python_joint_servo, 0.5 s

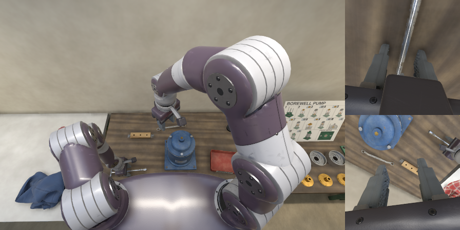R joints -36 14 16 109 0 40 -9, 348 18 489, 0 0 -100, -71 71 0, 44. L joints 28 82 52 52 -76 -9 142, 288 269 15, 1 -17 -99, 100 7 0, 40. Torso joints 979. Base. Camera 13 1 1062, 55 -1 -84, -1 -100 0
right.servo_j([-0.623, 0.251, 0.272, 1.909, 0.000, 0.703, -0.161])
right.gripper.move(0.044)
left.servo_j([0.484, 1.431, 0.911, 0.907, -1.323, -0.164, 2.473])
left.gripper.move(0.040)
torso.move(0.979)
base.move(0.000, 0.000, 0.000)

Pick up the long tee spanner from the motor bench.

left.servo_j([0.476, 1.423, 0.929, 0.893, -1.309, -0.157, 2.468])
left.gripper.move(0.000)
